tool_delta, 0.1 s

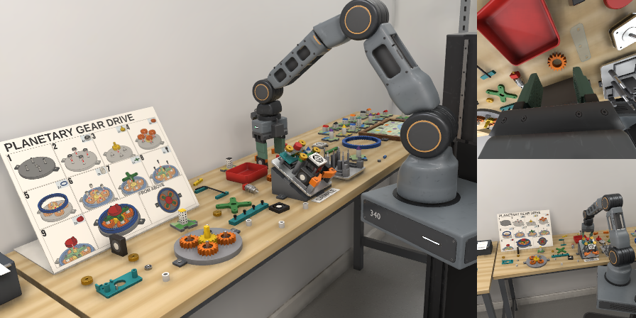R 72 394 1330, 0 100 0, 83 0 56, 54. Base. Camera 482, -2 29 96, 100 7 0

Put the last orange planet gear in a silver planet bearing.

R501505513500500493500 B500500500
